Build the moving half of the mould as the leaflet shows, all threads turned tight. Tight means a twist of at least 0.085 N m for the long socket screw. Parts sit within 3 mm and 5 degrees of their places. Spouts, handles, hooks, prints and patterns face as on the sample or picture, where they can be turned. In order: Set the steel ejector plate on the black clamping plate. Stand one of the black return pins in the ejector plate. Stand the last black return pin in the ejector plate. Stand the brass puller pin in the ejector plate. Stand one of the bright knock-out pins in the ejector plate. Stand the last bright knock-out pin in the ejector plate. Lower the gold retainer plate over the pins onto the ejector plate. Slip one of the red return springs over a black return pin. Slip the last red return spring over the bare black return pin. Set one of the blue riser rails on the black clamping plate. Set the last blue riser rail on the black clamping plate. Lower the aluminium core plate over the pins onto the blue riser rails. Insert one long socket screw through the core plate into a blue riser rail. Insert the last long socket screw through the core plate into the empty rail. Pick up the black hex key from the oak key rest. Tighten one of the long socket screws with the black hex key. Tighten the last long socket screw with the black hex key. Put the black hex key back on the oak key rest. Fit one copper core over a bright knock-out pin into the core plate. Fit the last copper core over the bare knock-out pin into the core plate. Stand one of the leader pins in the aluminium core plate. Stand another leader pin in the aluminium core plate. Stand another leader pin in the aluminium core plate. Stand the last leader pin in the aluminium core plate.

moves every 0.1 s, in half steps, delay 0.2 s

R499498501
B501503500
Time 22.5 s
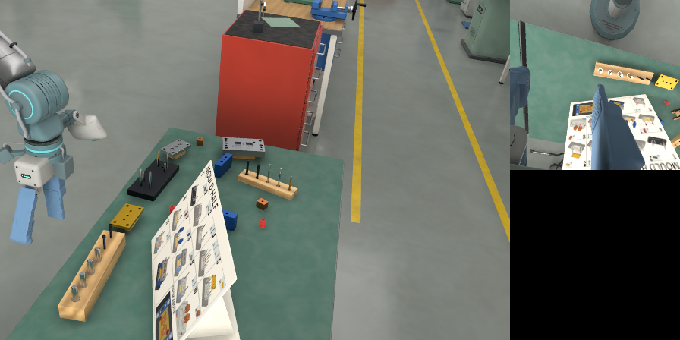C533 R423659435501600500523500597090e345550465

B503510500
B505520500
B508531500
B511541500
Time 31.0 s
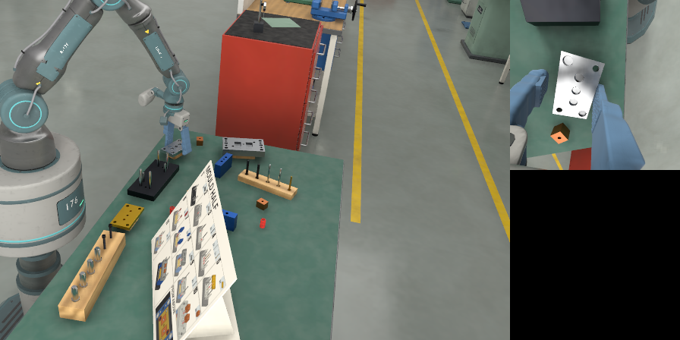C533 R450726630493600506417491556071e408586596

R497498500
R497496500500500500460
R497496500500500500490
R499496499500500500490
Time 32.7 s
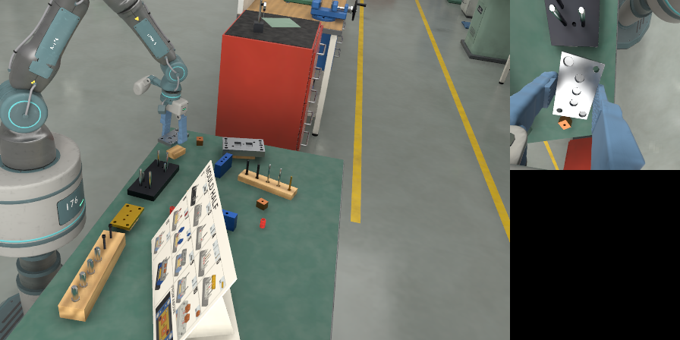C533 R447709618492600505413491548058e396575584

R467476370497476500500
R467490373497478500500
R470506390497480500500
R478520414497484500500
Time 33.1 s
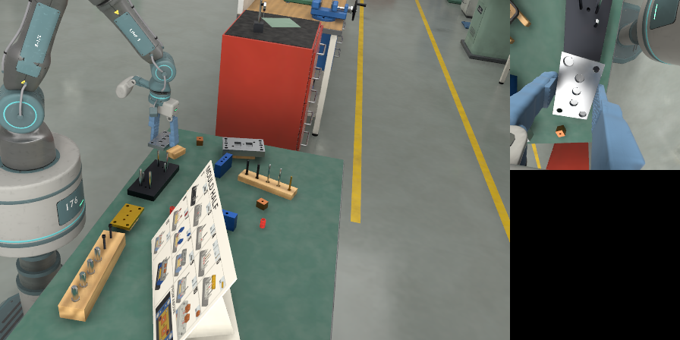C533 R441703593491599505406490533058e387569572

R487528451
R494528477
R497516494
hold
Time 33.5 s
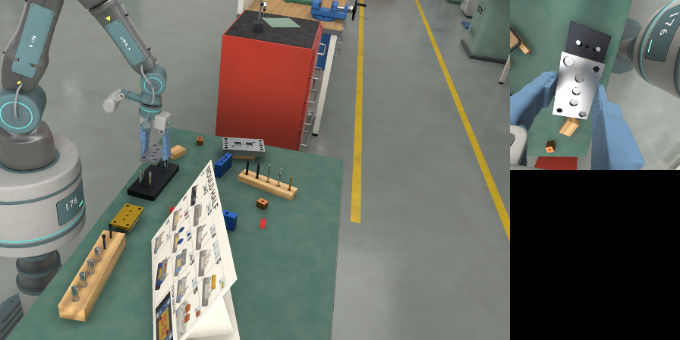C533 R439709582490599503404490526058e389569568

hold
hold
R499496499500500497500
hold
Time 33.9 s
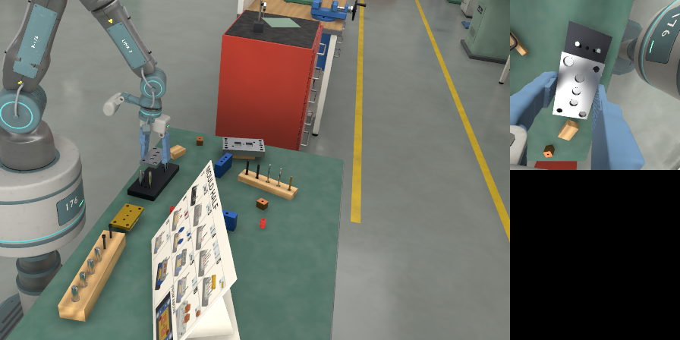C533 R439710582490600503404490526058e390570569

hold
hold
R496508499
R496522499
R496530499
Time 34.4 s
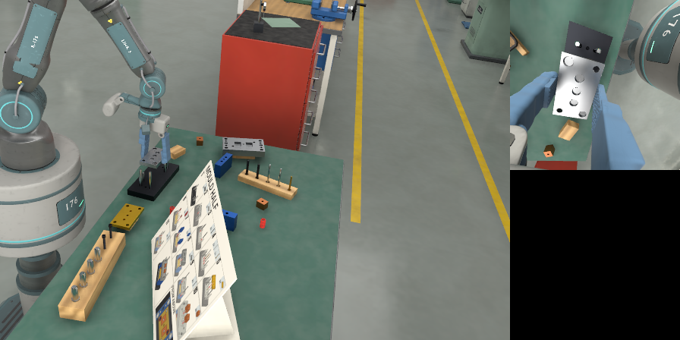C533 R439710581491600503404491526058e390570569

R499528499
R499516499
R499502499500500500500
hold
